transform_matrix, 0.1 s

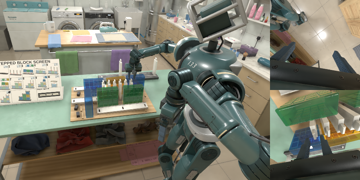R 366 -408 193, 7 -30 -95, 97 24 -1, 29. L 238 303 373, 0 -1 -100, 57 82 -1, 110. Base. Camera 405 817 855, -5 -85 -53, -100 1 7
right matrix: -0.228 0.971 0.068 0.366 0.924 0.238 -0.299 -0.408 -0.306 -0.005 -0.952 0.193; gripper: 0.029
left matrix: -0.824 0.567 -0.001 0.238 0.567 0.824 -0.006 0.303 -0.003 -0.006 -1.000 0.373; gripper: 0.110
base: 0.000 0.000 0.000

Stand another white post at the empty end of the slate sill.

right matrix: -0.229 0.971 0.069 0.366 0.924 0.239 -0.298 -0.408 -0.305 -0.004 -0.952 0.166
left matrix: -0.824 0.567 -0.001 0.238 0.567 0.824 -0.006 0.302 -0.003 -0.006 -1.000 0.373
